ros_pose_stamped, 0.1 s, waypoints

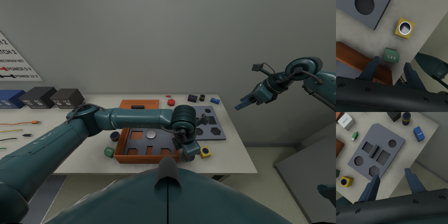R 486 -328 165, 29 30 -91, 73 -69 0, 59. L 312 -77 69, 5 -17 -98, -94 -34 1, 58. Base. Head 0 46. Camera 110 0 499, 70 0 -72, 0 -100 0
right_pose: {position: {x: 0.4864, y: -0.3280, z: 0.1650}, orientation: {x: -0.897, y: -0.387, z: -0.199, w: 0.084}}
right_gripper: {position: 0.0586}
left_pose: {position: {x: 0.3117, y: -0.0774, z: 0.0692}, orientation: {x: 0.815, y: -0.573, z: 0.071, w: 0.055}}
left_gripper: {position: 0.0580}
base: {forward: 0.0000, left: 0.0000, turn_left: 0.000}
head: {pan: -0.001, tilt: 0.801}

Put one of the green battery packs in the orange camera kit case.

right_pose: {position: {x: 0.4866, y: -0.3278, z: 0.1651}, orientation: {x: -0.897, y: -0.386, z: -0.199, w: 0.082}}
right_gripper: {position: 0.0578}
left_pose: {position: {x: 0.3138, y: -0.0830, z: 0.0309}, orientation: {x: 0.817, y: -0.570, z: 0.072, w: 0.057}}
base: {forward: -0.0003, left: -0.0001, turn_left: 0.000}
head: {pan: 0.001, tilt: 0.798}
